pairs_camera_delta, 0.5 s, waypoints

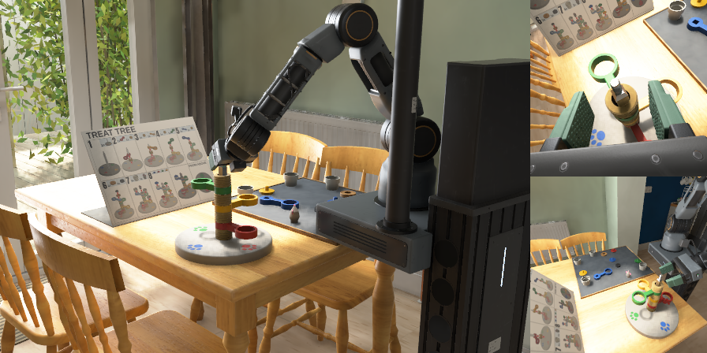R -100 -40 1524, -35 28 89, 91 -10 39, 61. Base. Camera 592, 0 -97 -25

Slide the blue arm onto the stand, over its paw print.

position x=+50 y=-21 z=+4 rotation rx=-5.1 ry=+11.9 rz=+1.4 | base forward=+0 left=+0 turn_left=+0.0
